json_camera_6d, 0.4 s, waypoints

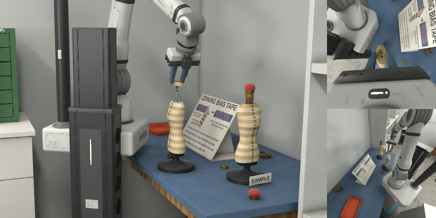R 48 -105 1654, -20 75 63, 93 -6 36, 30. Base. Camera 495, 1 -99 -17
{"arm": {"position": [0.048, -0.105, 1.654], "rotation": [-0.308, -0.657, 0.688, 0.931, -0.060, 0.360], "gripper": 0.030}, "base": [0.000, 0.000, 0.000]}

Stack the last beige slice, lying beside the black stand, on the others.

{"arm": {"position": [0.049, -0.099, 1.654], "rotation": [-0.308, -0.656, 0.689, 0.931, -0.059, 0.360], "gripper": 0.001}, "base": [0.000, 0.000, 0.000]}
